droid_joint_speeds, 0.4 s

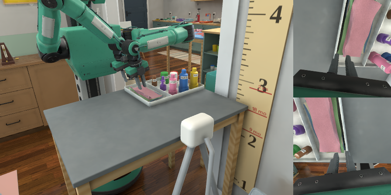R joints 133 1 -117 126 114 -36 107, 322 88 97, 0 22 -98, 0 -98 -22, 18. L joints 98 27 -95 115 95 -99 -91, 470 91 96, 0 23 -97, -1 97 23, 18. Torso joints 515. Base. Camera 1348 -435 489, -77 48 -41, 55 83 -5

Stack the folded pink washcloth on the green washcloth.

[0.01, 0.01, 0.01, 0.01, 0.01, -0.01, 0.00, 0.83, 0.00, 0.01, 0.01, 0.00, 0.01, 0.00, 0.00, 0.84, 0.000, 0.000, 0.000, 0.000]
